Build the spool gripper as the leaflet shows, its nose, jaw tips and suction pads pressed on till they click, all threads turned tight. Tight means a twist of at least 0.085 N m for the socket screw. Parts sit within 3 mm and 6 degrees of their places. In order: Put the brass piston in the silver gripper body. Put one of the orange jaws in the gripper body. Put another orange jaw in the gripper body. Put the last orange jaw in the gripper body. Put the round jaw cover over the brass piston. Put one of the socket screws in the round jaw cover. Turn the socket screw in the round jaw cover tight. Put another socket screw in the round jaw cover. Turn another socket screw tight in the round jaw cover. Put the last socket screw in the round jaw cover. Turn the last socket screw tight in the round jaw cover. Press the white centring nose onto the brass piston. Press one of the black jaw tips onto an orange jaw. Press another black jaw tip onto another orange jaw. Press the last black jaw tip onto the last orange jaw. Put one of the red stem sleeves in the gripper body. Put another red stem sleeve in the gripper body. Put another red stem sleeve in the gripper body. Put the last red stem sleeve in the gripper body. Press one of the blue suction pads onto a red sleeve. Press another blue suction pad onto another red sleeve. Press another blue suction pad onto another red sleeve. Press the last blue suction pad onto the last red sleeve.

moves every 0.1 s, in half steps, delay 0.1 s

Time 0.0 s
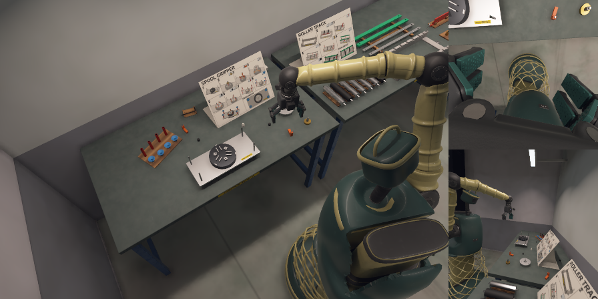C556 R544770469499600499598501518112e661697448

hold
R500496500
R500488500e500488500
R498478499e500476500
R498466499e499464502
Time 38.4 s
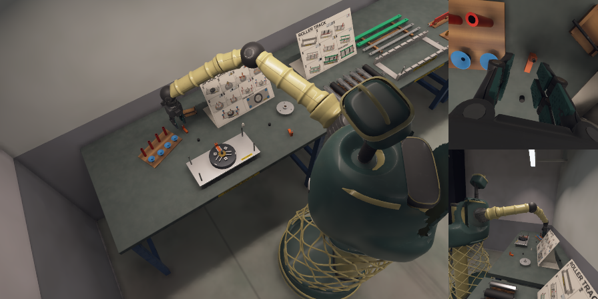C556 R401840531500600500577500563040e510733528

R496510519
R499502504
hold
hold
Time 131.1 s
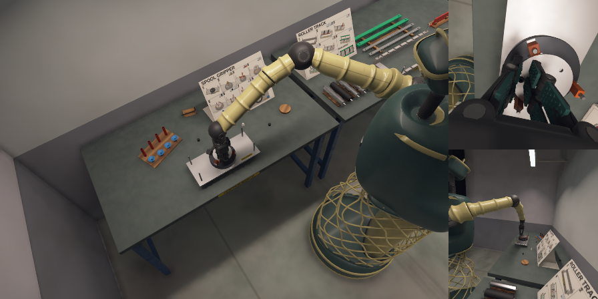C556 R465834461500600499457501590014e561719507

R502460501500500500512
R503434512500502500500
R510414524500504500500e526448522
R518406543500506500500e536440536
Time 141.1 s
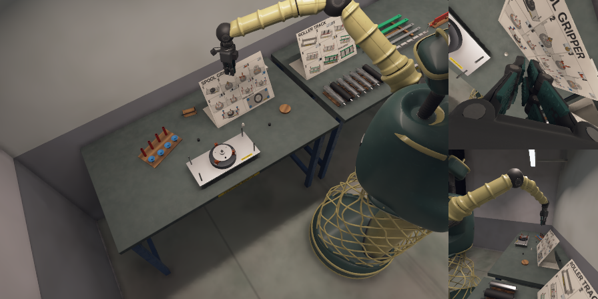C556 R479774547500600500539500592007e596688544

R453518404500504500500e452510448
R455522406e453514449
R456524404499504502500e454516447
R456528407e453520446
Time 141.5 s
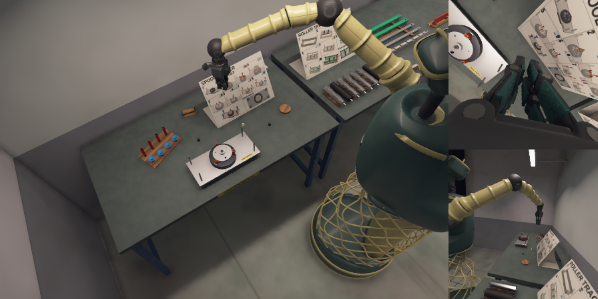C556 R469779527501600500542500591007e585691532

R456530407500504500500e454524444
R455536408500504500500e455530443
R457542409499504502500e453534442
R457544412499504502500e457538444
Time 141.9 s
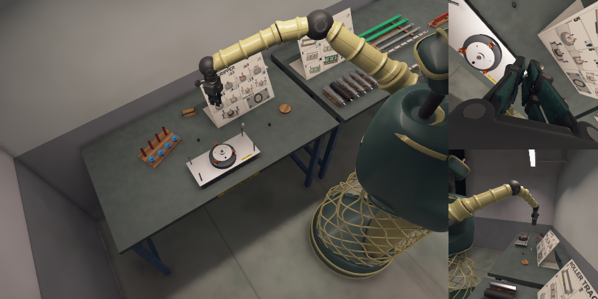C556 R459787507501600500544500590007e575698519

R459548413500504503500e456542446
R459556416502504501500
R463562419
R465570425499504502500
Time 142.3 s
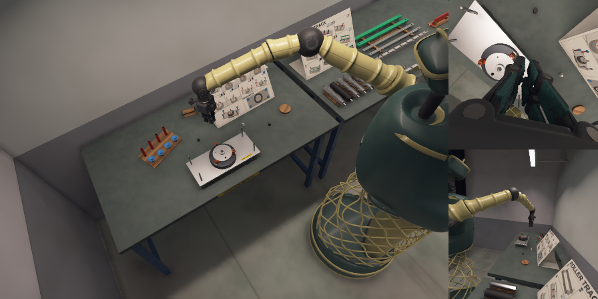C556 R451798489501600501547499588007e565709506

R470576436
R476586451499504502500
R483586463e472562477
R489572477
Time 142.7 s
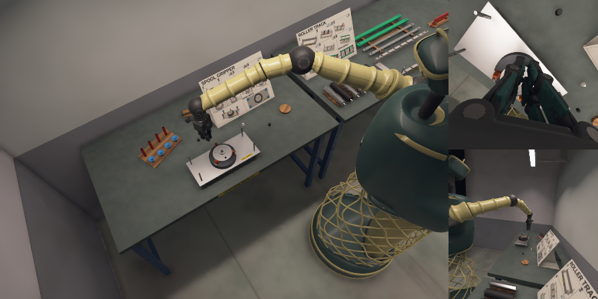C556 R445816477501600500549500587007e558722498

R496552492
R498524499
R501508498500502500500
hold
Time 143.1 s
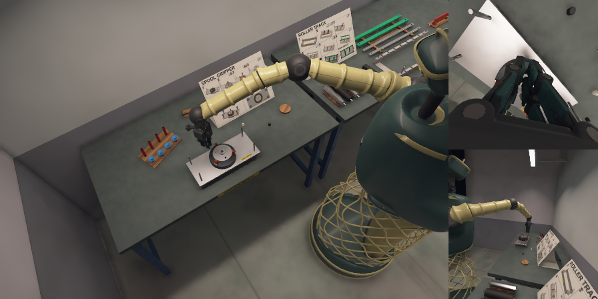C556 R444823476500600500550500587007e556727497

hold
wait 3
R500498503
hold
hold
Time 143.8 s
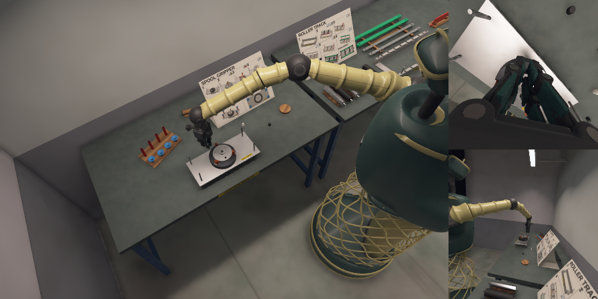C556 R444823476500600500550500587007e556727497

hold
R515502493
R528508488
R533518489
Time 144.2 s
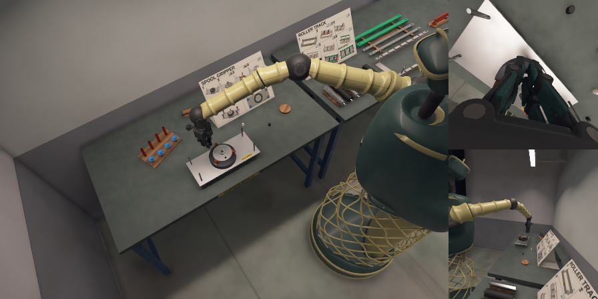C556 R445823476501600500550500587007e556725498

R529528491
R518538496
R507538497
R501530498
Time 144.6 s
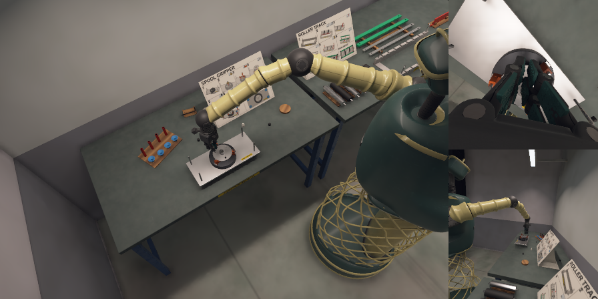C556 R451830474500600500550500587007e557723499

R500518500
R500506500
hold
hold
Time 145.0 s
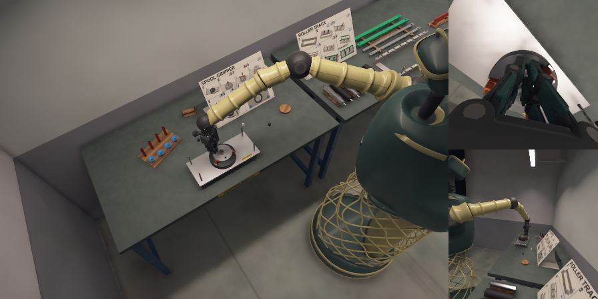C556 R451834474501600500550500587007e557725499

R500500500
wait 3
R500500497
R499500494
R499500494
R497498493
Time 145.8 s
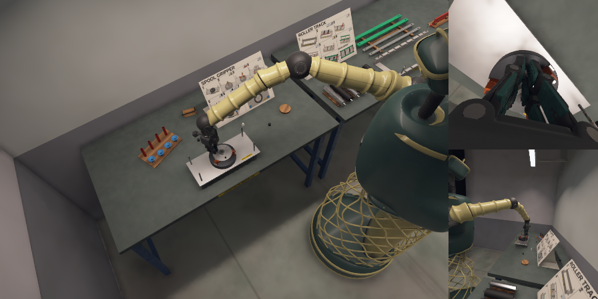C556 R451834473501600500550499587007e557725498

R499500492
R499500492
R500500493499500502500
R499500494
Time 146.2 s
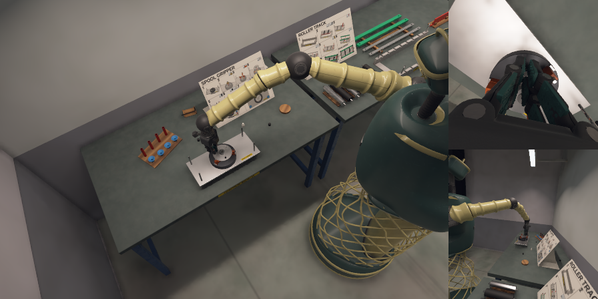C556 R451833472500600500550500587000e557725498

hold
hold
hold
hold
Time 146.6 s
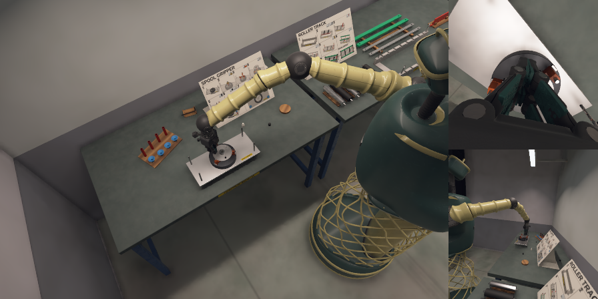C556 R451834472500600500550500587000e557725498

R500494500
R500486500500500500526
R500476500
R501468498
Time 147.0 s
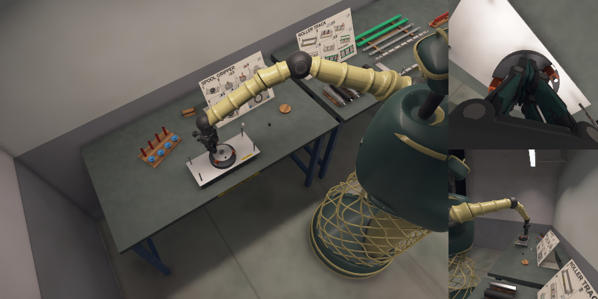C556 R451831472500600500550500587014e557723498

R501464498
R500470500
R500482500
hold
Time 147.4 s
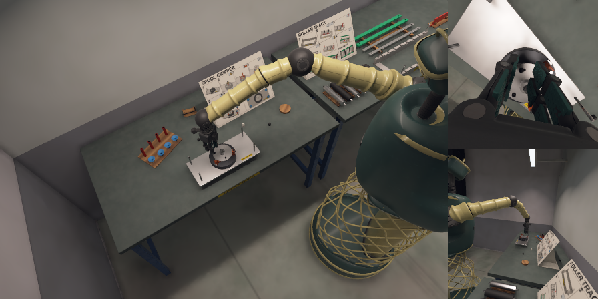C556 R451825472500600500550500587026e558720497

hold
hold
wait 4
R509494491500492500500
R519488484500482500500
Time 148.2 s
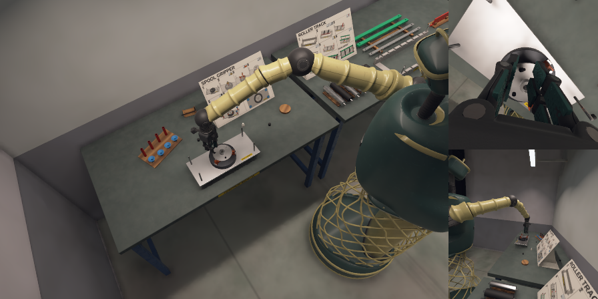C556 R451825472500600500549500587026e558720497

R523486482500464500500
R523488482500448500494
R522490484500438500500e508488523
R522492484501436498500e508494526
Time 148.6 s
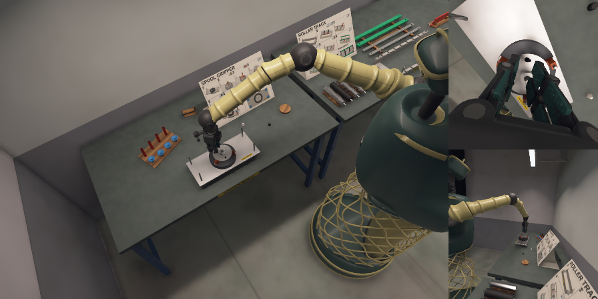C556 R456822468499600500514500599020e561714501

R523492482500436497500e507498525
R524494480500436497500e506498522
R524498480500436500500e506496522
R524502480500438500500e505500521
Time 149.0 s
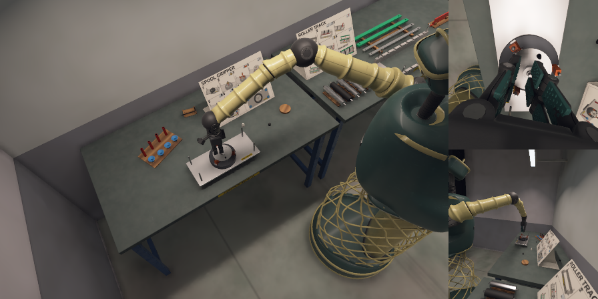C556 R461821464500600500466500594020e562713506

R521508481498438499500
R519514484498442499500
R511524491500462500500
R509530491500482500500
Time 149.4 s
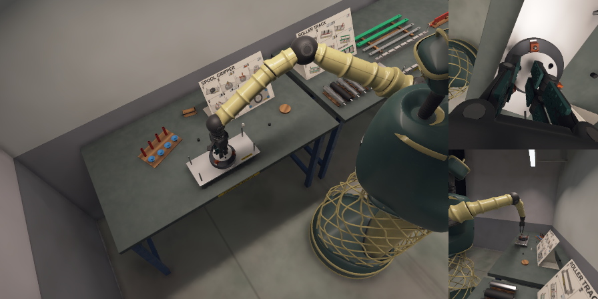C556 R465824460500600500433500574020e563715509

R506522495
hold
hold
hold
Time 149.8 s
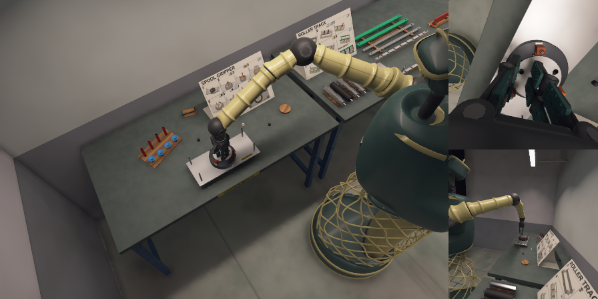C556 R466827460500600500431500572020e562716509

R500518500500500500496
R498536499
R498542499
R499534502500500500484e492522501
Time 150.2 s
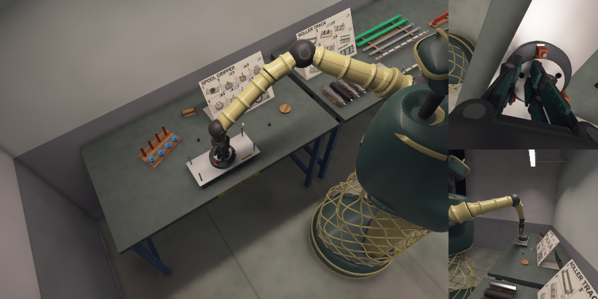C556 R465833460500600500430500572016e561720508

R502520501e495516504
Re499504502
hold
R500504500500498500500
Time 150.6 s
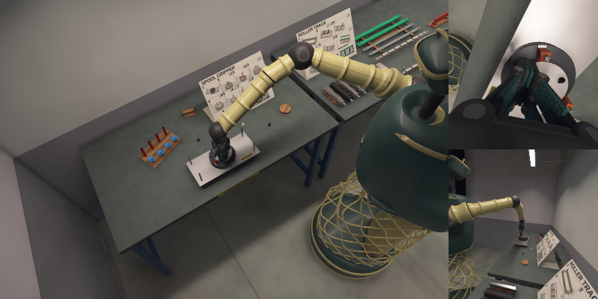C556 R466835460500600500431500572000e560721509

R501504498500482500500
R504504498500464500500
R505506496500442500500e500516520
R508506496500426500500
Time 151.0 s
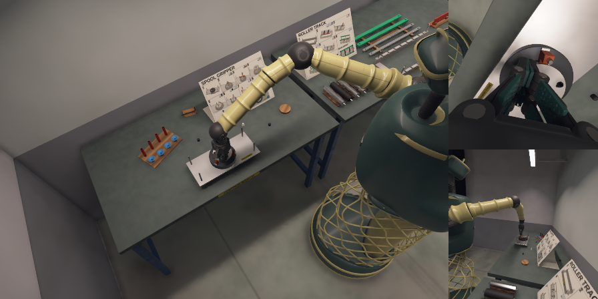C556 R466835459500600500418500558000e560722509

R511506495498416499500
R512506497500414497500e503524530
R511506498501420498500e503524530
R507506500498448499500
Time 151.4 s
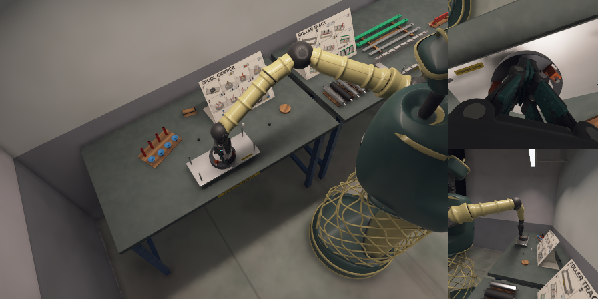C556 R468835459500600501400500501000e561725514

R504506501498480499500
hold
R500500500500500500500
hold
